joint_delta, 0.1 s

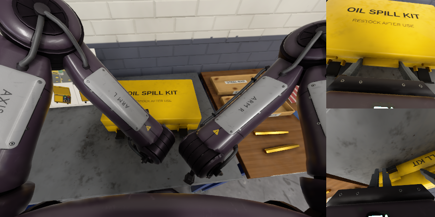R joints 108 14 -124 144 -83 -37 63, 343 -125 63, 56 -5 -83, 31 94 15, 9. L joints 117 -5 -129 129 -73 -37 45, 422 52 74, 71 2 -70, 3 -100 0, 100. Torso joints 724. Base. Head 0 52. Camera 130 -1 579, 62 0 -78, 0 -100 0

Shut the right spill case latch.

R513426445493529442482497 L495500495495506498498498 T502 B500500500
